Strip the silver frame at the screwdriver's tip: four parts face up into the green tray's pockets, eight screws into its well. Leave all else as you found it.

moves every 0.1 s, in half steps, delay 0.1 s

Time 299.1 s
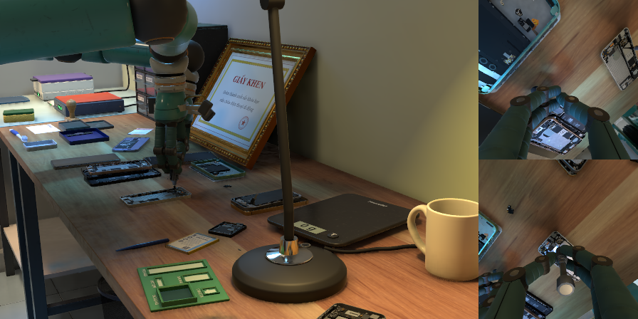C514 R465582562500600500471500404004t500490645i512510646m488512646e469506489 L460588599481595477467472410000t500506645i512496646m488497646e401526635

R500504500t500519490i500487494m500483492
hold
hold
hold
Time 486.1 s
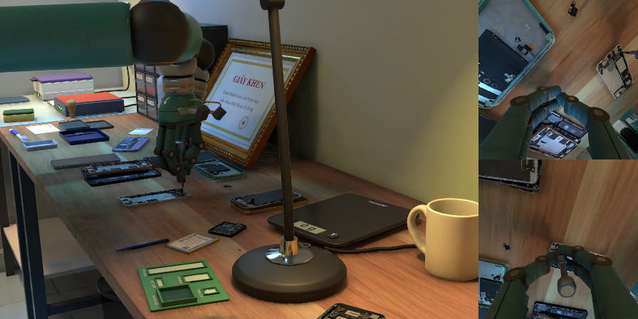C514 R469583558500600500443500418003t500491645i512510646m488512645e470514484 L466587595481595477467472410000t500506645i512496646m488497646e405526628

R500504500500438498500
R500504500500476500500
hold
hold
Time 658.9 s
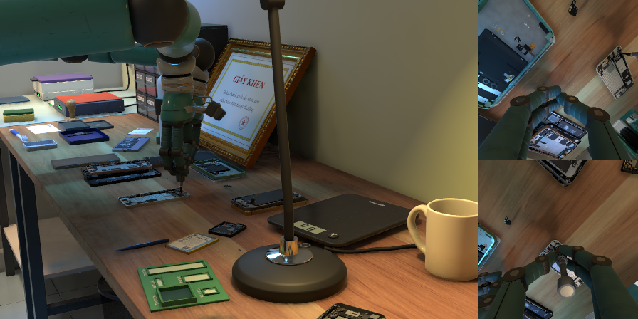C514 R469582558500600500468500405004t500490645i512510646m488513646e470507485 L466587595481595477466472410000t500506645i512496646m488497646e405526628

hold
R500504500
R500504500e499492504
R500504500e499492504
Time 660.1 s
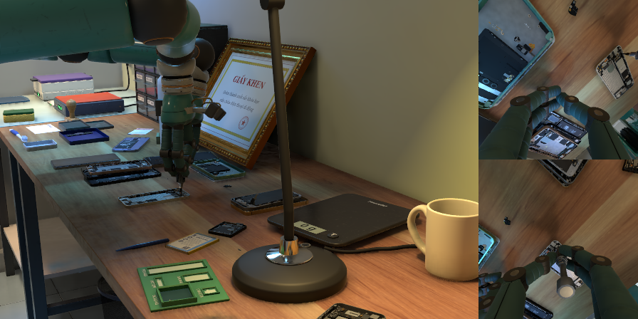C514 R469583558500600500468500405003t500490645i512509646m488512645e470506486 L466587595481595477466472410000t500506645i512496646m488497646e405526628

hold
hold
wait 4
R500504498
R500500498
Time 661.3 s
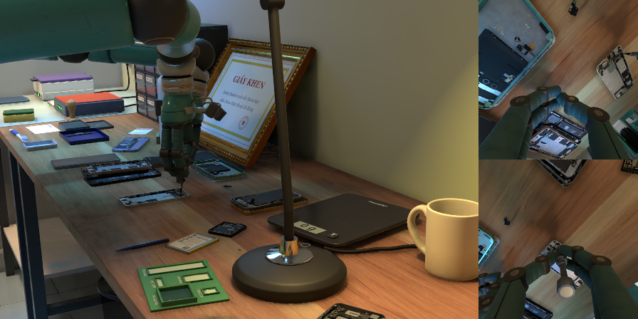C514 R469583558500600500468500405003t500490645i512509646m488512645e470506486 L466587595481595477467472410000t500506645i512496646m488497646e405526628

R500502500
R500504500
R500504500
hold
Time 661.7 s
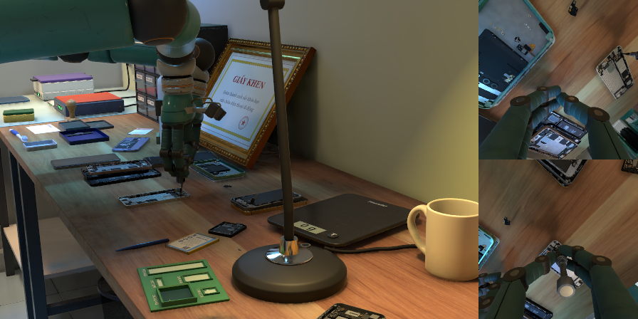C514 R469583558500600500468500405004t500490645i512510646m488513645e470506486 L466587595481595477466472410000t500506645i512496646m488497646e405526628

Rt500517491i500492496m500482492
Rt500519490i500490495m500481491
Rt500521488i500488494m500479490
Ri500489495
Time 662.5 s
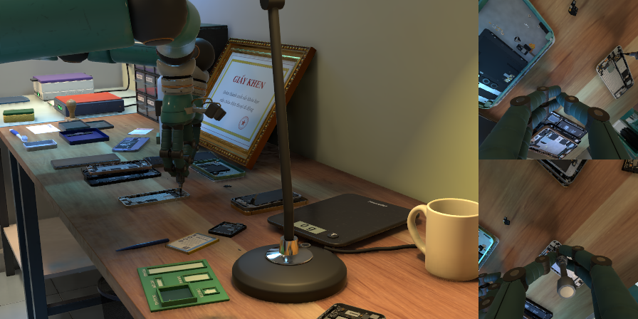C514 R469583558500600500468500405003t500491645i512509646m488513645e470506486 L466587595481595477466472410000t500506645i512496646m488497646e405526628

hold
hold
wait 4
R502500500
hold
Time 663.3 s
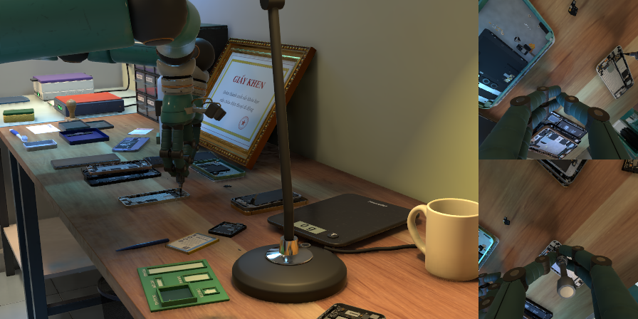C514 R469583558500600500468500405003t500491645i512509646m488513645e470506486 L466587595481595477466472410000t500506645i512496646m488497646e405526628

R500498500t500518490i500491496m500481491
R500494500t500514493i500494498m500484493
R500492500
R500488500
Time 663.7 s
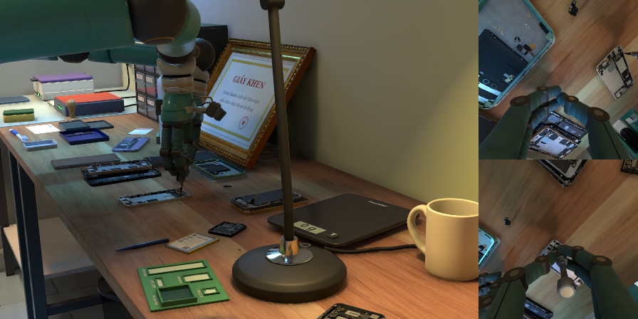C514 R469582558500600500468500405004t500490645i512510646m488513645e470506486 L466587595481595477466472410000t500506645i512496646m488497646e405526628

R500488500500508500500
R500492500500542500500
R500496498500580500500
R499500496500600500500e500494498
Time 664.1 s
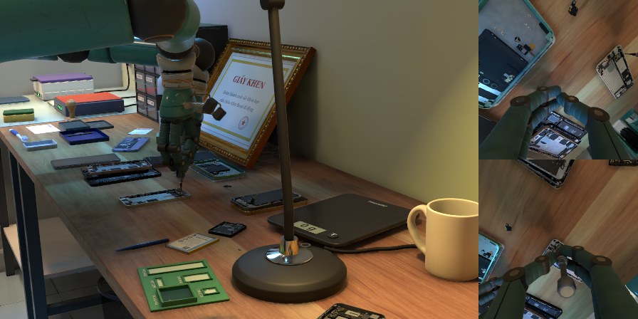C514 R469580558500600500441500419004t500490645i512510646m488513645e470505485 L466587595481595477467472410000t500506645i512496646m488497646e405526628

R499500496500602500500t500517492i500492497m500482492
R499500496500602500500t500519490i500490495m500481491
R498498498500604500500t500521489i500488495m500479490e498488500
R497500496500604500500
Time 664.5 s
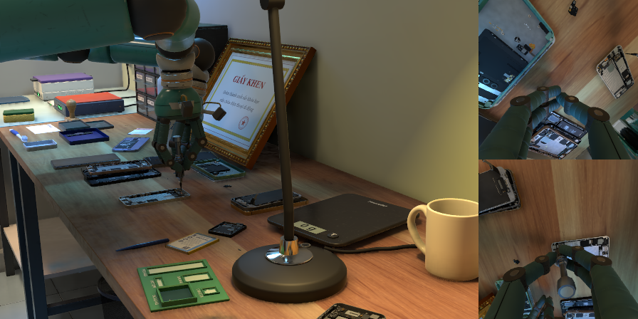C514 R469580557500600500404500473004t500490645i512509646m488513645e470504485 L466587595481595477466472410000t500506645i512496646m488497646e405526629

R498500498502602500500
R498502498500604500500
R498500500500604500500e498488502
R496500501500604500500
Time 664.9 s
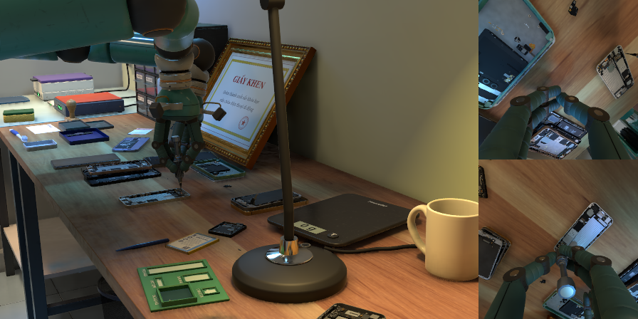C514 R468580557500600500416500555003t500490645i512509646m488512645e469502485 L466587595481595477466472410000t500506645i512496646m488497646e405526628

R496498501502604500500
R496498501502602500500
R498500500500602500500e499494504
R498500502500604502500
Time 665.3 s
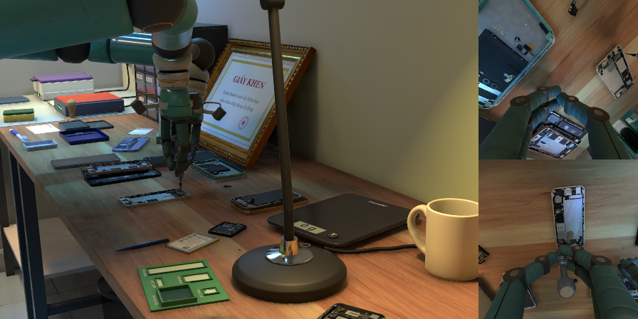C514 R467580557500600500477500597003t500490645i512509646m488512645e469501485 L466587595481595477467472410000t500506645i512496646m488497646e405526629

R499500504502596500500e497486507
R498500502500562500500
hold
Rt500519490i500491496m500481491
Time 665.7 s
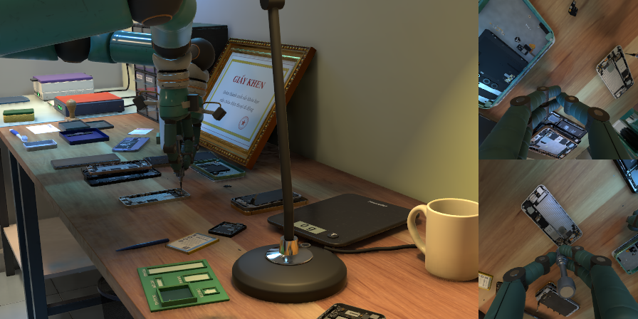C514 R467580557500600499524501597003t500490645i512509646m488512645e469499486 L466587595481595477467472410000t500506645i512496646m488497646e405526628

Rt500514493i500494498m500484493
hold
hold
Rt500515493
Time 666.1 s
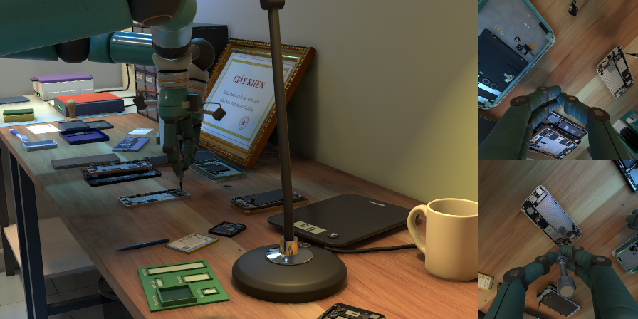C514 R467580557500600500523500597004t500490645i512510646m488513645e469499486 L466587595481595477466472410000t500506645i512496646m488497646e405526628

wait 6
R500500500502544500500
R498500502502588500500
R498500502500604500500i500492497m500483493
R501500504500604500500t500518491i500490496m500482492e497488509
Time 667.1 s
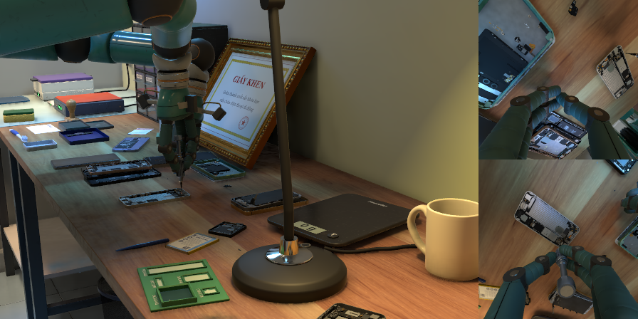C514 R467580558500600500560500580004t500490645i512510646m488513645e469499486 L466587595481595477467472410000t500506645i512496646m488497646e405526628

R501500504500606500500t500520490i500489495m500480491
R503500504500606500500t500521489i500488495m500479490
R503498504502606500500
R502500502502606500500e499486504
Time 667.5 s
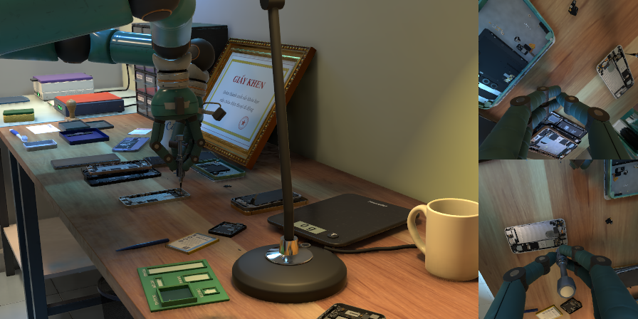C514 R467580558500600499599500515003t500490645i512509646m488513646e468498488 L466587595481595477466472410000t500506645i512496646m488497646e405526629

R502500502502606500500
R504500501500606500500
R504500499500606500500e496490503
R504500499500598500500
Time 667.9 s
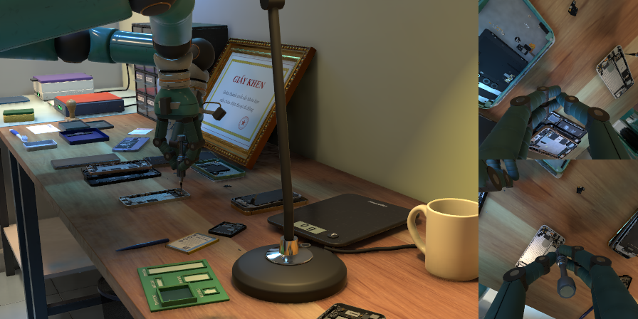C514 R468580559500600500581500441003t500490645i512509646m488513646e467495489 L466587595481595477467472410000t500506645i512496646m488497646e405526629

R502504500502562500500
R502510500500524500500
R502512498t500518490i500490495m500481491
R500510500t500514493i500494497m500484493
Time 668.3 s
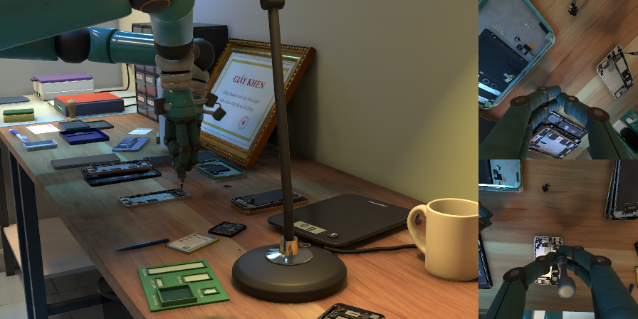C514 R468582559500600500553500415003t500490645i512509646m488513646e467495489 L466587595481595477467472410000t500506645i512496646m488497646e405526628

R500506500
R500504500
R500504500
R500504500
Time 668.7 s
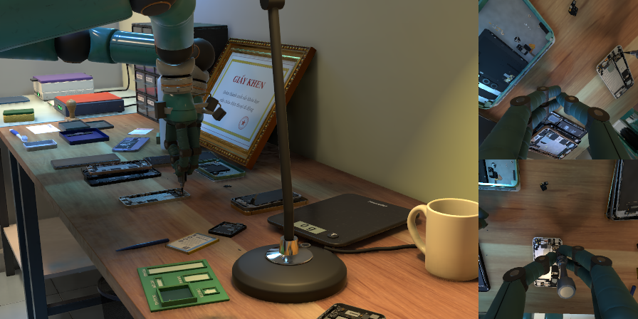C514 R468583558500600500554500416004t500490645i512510646m488513646e468496490 L466587595481595477466472410000t500506645i512496646m488497646e405526629

hold
Rt500517492i500491497m500482492
Rt500519490i500490496m500481491
Rt500521489i500488495m500479490
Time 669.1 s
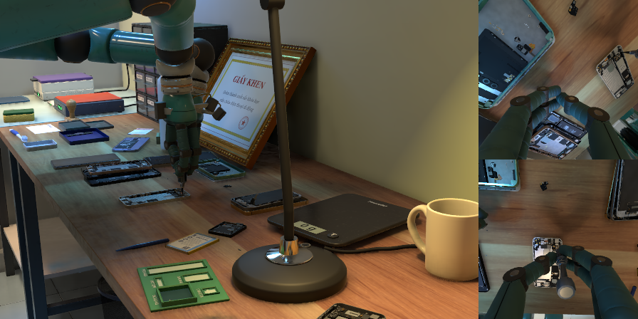C514 R468583558500600500554500416004t500490645i512509646m488513646e468496490 L466587595481595477467472410000t500506645i512496646m488497646e405526629

hold
hold
hold
hold
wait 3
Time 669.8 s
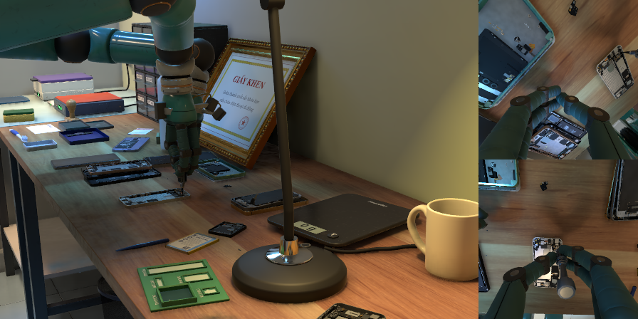C514 R468583559500600500554500416003t500491645i512509646m488513645e468496490 L466587595481595477467472410000t500506645i512496646m488497646e405526629

hold
hold
hold
R500500500
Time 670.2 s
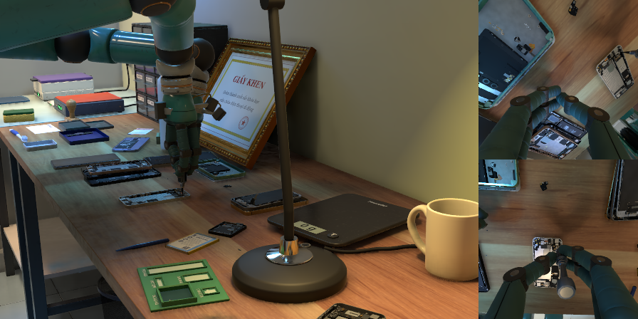C514 R468583559500600500554500416003t500491645i512509646m488513645e468496490 L466587595481595477466472410000t500506645i512496646m488497646e405526629

R500498500
R500498500
R498498500t500515493i500493497m500483493
R498500500t500514493i500494497m500484493
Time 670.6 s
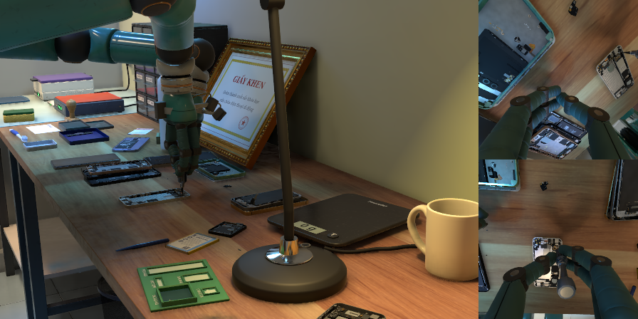C514 R468583558500600500554500416003t500490645i512509646m488513646e468496490 L466587595481595477467472410000t500506645i512496646m488497646e405526629

R500502500
R500504500
R500504500
hold
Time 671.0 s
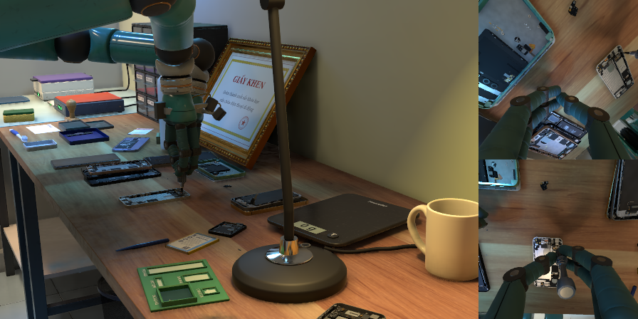C514 R468583559500600500554500416004t500490645i512510646m488513646e468496490 L466587595481595477466472410000t500506645i512496646m488497646e405526629

Rt500517492i500491497m500482492
Rt500519490i500490496m500480491
Rt500521489i500488495m500479490
hold
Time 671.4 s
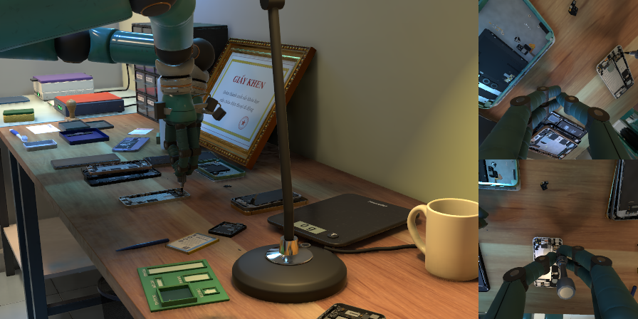C514 R468583559500600500554500416003t500491645i512509646m488513646e468496490 L466587595481595477467472410000t500506645i512496646m488497646e405526629

hold
hold
hold
hold
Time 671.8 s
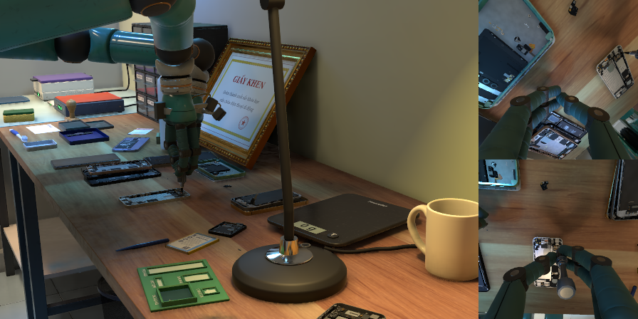C514 R468583559500600500554500416003t500491645i512509646m488513646e468496490 L466587595481595477467472410000t500506645i512496646m488497646e405526629

hold
hold
hold
hold
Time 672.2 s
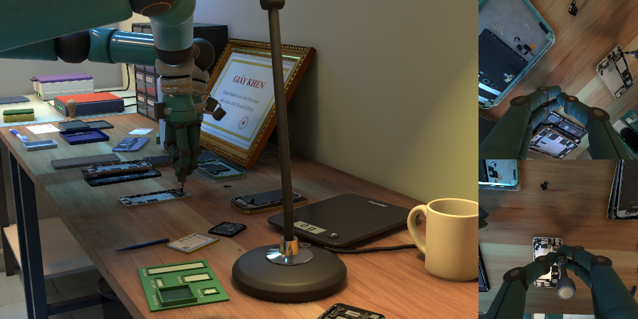C514 R468583559500600500554500416003t500491645i512509646m488513646e468496490 L466587595481595477466472410000t500506645i512496646m488497646e405526629

R500504498500470500500
R498504498500438500500e501502496
R498504498500416500500
R498504500498404500500
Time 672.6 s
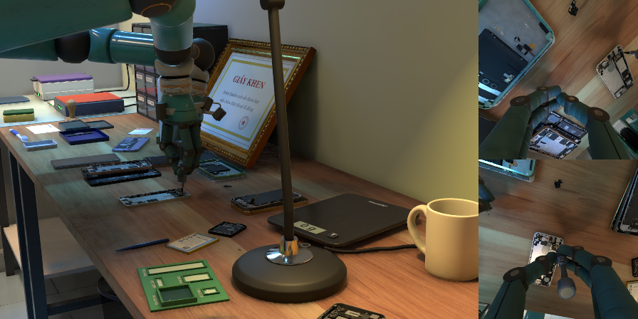C514 R468583559500600500581500441003t500491645i512509646m488513645e468497489 L466587595481595477466472410000t500506645i512496646m488497646e405526629

R498504498498398500500e502506498
R495504497498396500500
R497504496498396500500
R497504496498396500500
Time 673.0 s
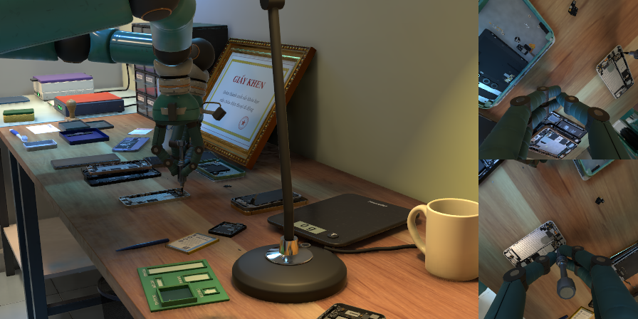C514 R467583558500600500599500512003t500491645i512509646m488513645e468498488 L466587595481595477466472410000t500506645i512496646m488497646e405526629

R499504496500396500500e501506496
R499504496500402500500
R499504496498438500500
R500504498498476500500
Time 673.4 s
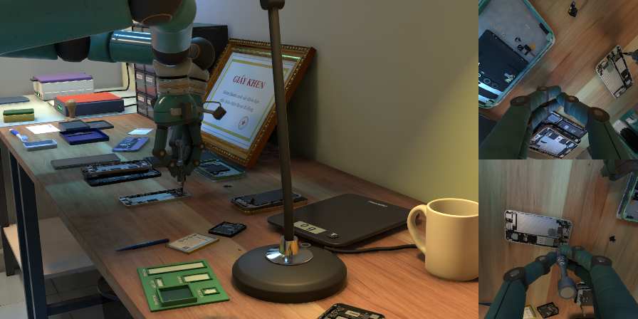C514 R467583558500600500572500569003t500491645i512509646m488513645e469500487 L466587595481595477467472410000t500506645i512496646m488497646e405526628

hold
hold
hold
hold
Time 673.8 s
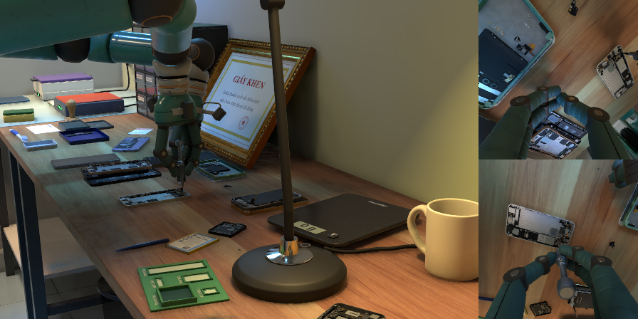C514 R467583558501600500570500571003t500491645i512509646m488513645e469500487 L466587595481595477467472410000t500506645i512496646m488497646e405526628

hold
hold
hold
hold
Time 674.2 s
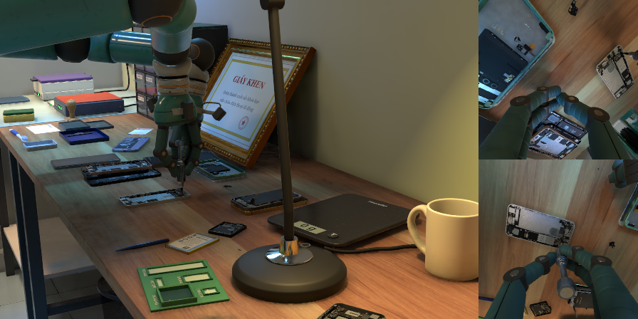C514 R467583558501600500570500571003t500491645i512509646m488513645e469500487 L466587595481595477466472410000t500506645i512496646m488497646e405526628

hold
hold
hold
R500504498500472500500
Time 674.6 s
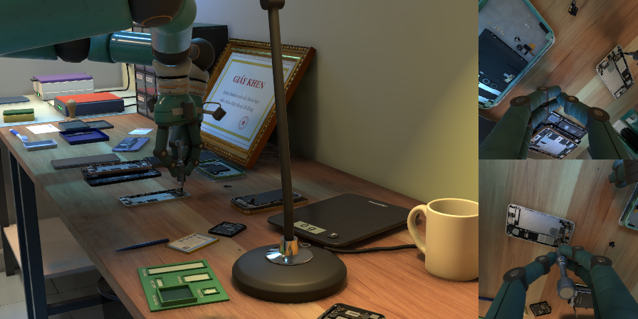C514 R467583558501600500570500571003t500491645i512509646m488513645e469500487 L466587595481595477467472410000t500506645i512496646m488497646e405526628

R501504496500440500500
R501504496498416500500e501504496
R501504496498404500500
R501504496498398500500
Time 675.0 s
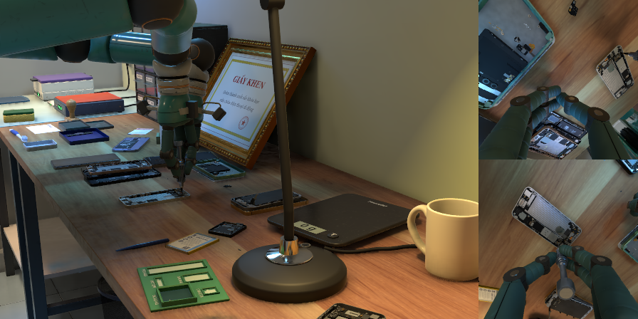C514 R467583558501600500531500595003t500491645i512509646m488513645e469500487 L466588595481595477466472410000t500506645i512496646m488497646e405526628

R503504495498396500500e501506496
R502504498498396500500
R502504498498396500500
R502504498498396500500e502510498
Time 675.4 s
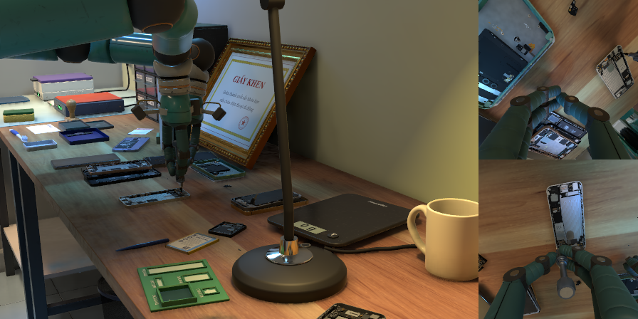C514 R468583557500600500448500586003t500491645i512509646m488513645e469502486 L466587595481595477466472410000t500506645i512496646m488497646e405526628

R502504498498402500500
R502504498498438500500
hold
hold
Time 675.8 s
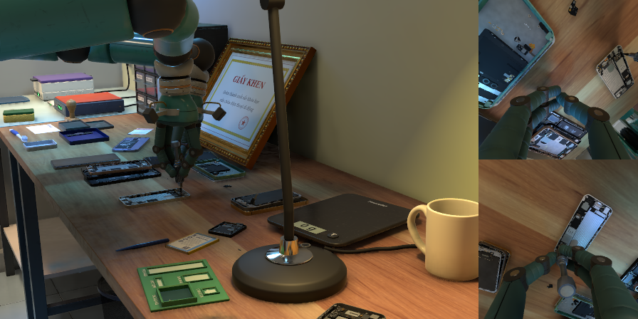C514 R468583557500600500415500553003t500491645i512509646m488513645e469504485 L466587595481595477466472410000t500506645i512496646m488497646e405526629

hold
hold
hold
hold
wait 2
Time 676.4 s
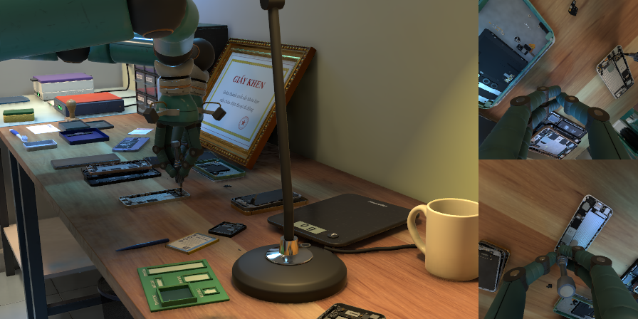C514 R468583557500600500415500553003t500491645i512509646m488513645e469504485 L466587595481595477467472410000t500506645i512496646m488497646e405526629

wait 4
R500498498
R500494498
R500494500500500500500t500518491i500491497m500480491
Rt500514493i500494498m500483493
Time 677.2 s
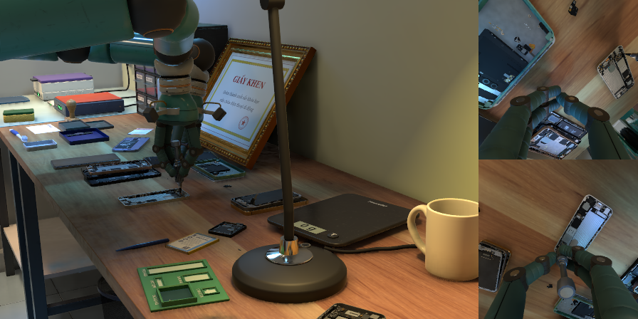C514 R468582557500600500415500553003t500491645i512509646m488513645e469503485 L466587595481595477467472410000t500506645i512496646m488497646e405526629

hold
R502500498
R502502498
R500504500
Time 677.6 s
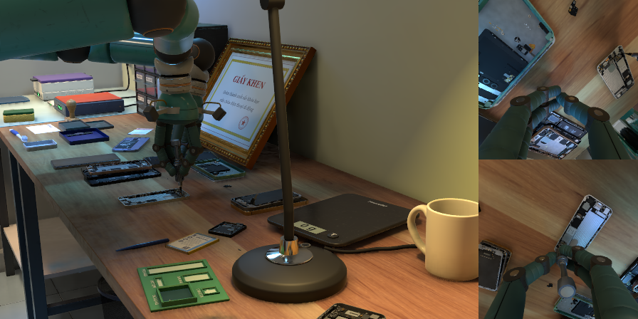C514 R468582556500600500415500553004t500490645i512510646m488513646e469503485 L466587595481595477466472410000t500506645i512496646m488497646e405526629

R500504500
R500504500
R500504500
R500504500
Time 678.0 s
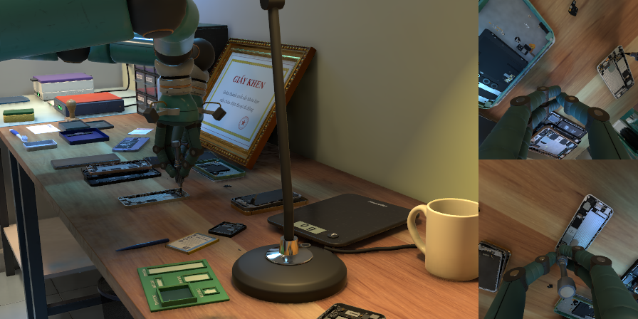C514 R468583557500600500415500553004t500490645i512510646m488513646e469504485 L466587595481595477466472410000t500506645i512496646m488497646e405526629

Rt500516492i500493497m500482492
Rt500518491i500491496m500481491
Rt500520489i500489495m500479490
Rt500521489
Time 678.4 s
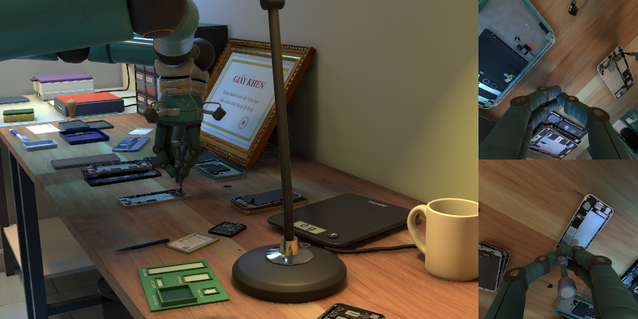C514 R468583557500600500415500553003t500490645i512509646m488513646e469504485 L466587595481595477467472410000t500506645i512496646m488497646e405526629

hold
hold
hold
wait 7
R500500500e498490502
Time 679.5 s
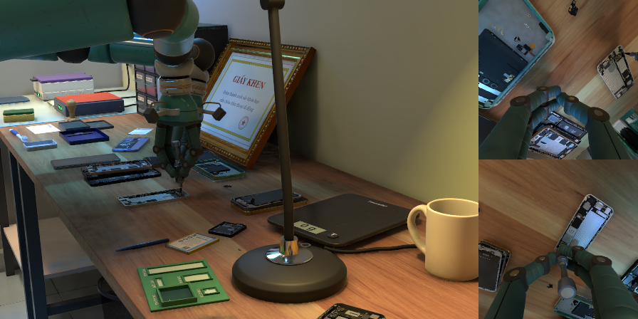C514 R468583557500600500415500553003t500491645i512509646m488513646e469504485 L466587595481595477466472410000t500506645i512496646m488497646e405526629

R500496500e498490502
R500496500t500518490i500491496m500480490
R500498498t500514494i500494498m500483493
hold
